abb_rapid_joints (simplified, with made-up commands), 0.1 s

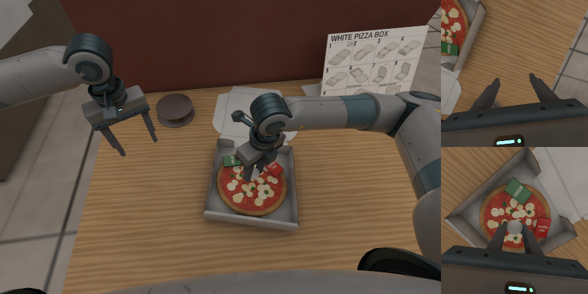R joints 67 38 -83 134 -108 97 63, 414 -138 66, 0 0 -100, 52 -86 0, 41. L joints 80 45 -78 125 87 -98 106, 491 196 162, 0 0 -100, -44 90 0, 83. Torso joints 714. Base. Head -6 54. Camera 128 -7 629, 58 -6 -82, -10 -100 0
T_ROB_R: MoveAbsJ [67.2,37.6,-82.9,133.8,-107.9,97.1,62.8], v10, fine, tool0;
T_ROB_R: g_MoveTo 40.9;
T_ROB_L: MoveAbsJ [79.8,44.5,-78.2,124.8,86.7,-98.0,105.7], v10, fine, tool0;
T_ROB_L: g_MoveTo 83.1;
Set_torso [714.2];
Set_base [0.0,0.0,0.0];
Set_head [-5.6,54.5];

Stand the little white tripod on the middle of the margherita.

T_ROB_R: MoveAbsJ [66.3,37.6,-83.5,133.4,-109.3,96.6,62.4], v40, fine, tool0;
T_ROB_R: g_MoveTo 38.6;
